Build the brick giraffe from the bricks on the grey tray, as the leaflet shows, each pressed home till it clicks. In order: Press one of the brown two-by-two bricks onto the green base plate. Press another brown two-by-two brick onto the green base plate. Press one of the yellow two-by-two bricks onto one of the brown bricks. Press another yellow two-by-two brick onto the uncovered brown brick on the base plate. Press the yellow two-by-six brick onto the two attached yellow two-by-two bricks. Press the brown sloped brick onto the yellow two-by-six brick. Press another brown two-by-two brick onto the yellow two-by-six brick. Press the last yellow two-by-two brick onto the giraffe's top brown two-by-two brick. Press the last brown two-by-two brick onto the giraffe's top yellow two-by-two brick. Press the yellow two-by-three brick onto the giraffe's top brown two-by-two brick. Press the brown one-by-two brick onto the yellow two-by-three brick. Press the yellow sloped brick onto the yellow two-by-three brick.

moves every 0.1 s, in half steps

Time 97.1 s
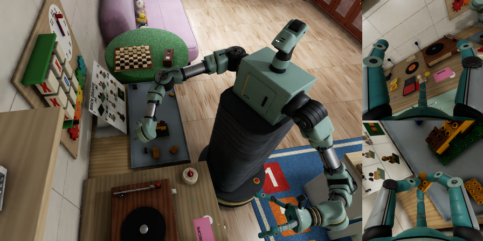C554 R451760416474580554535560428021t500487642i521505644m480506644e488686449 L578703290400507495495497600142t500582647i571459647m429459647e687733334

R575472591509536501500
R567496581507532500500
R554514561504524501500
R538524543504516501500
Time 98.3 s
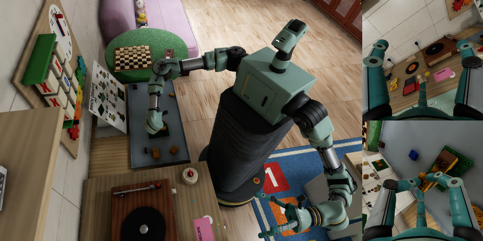C554 R465760434486577562517564425021t500487642i520505644m480506644e486682460 L578703290400507495495497600142t500582647i571459647m429459647e687733334

R503508500
R504506501
R506504499502500501500
R506506499
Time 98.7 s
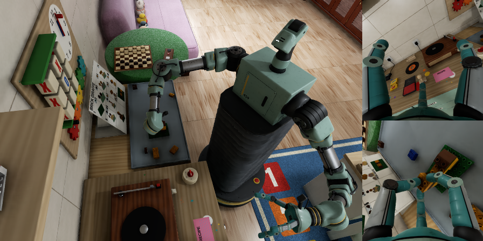C554 R465762434486577563517564425021t500487642i520505644m480505644e486683460 L578703290400507495495497600142t500582647i571459647m429459647e687733334

R504508498
R504514498500500500500m534490479
R505518496
R506524495
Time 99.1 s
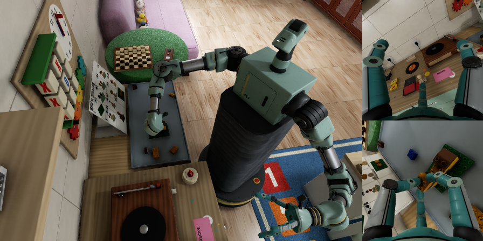C554 R465763434486576563517565426021t500486642i520504644m480505644e486684459 L579703291400507495495497600142t500582647i571459647m429459647e687733334

R506526495
R506526495i467489478m533489479
R505528496
hold
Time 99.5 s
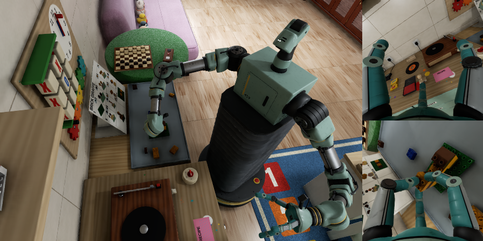C554 R465764433485576564516565426022t500483642i521500643m480501643e487686457 L579703290400507495495497600142t500582647i571459647m429459647e687733334

R506524499
R505510504
R504498505
R504496505
